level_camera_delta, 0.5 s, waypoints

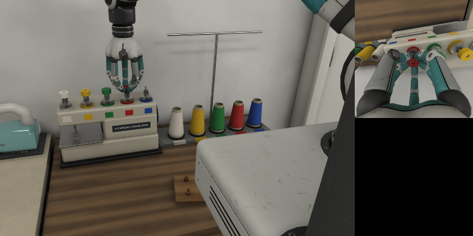R -150 296 825, 0 100 0, -71 0 71, 20, tips 0 -19 146, 16 -7 146, 11 13 147, -9 16 147, -18 -5 146. Base. Camera 524, 1 44 90, 100 -2 0

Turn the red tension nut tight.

R502500501500623500485t500508496i490507495m490489493r505486493l513502494 B500500500
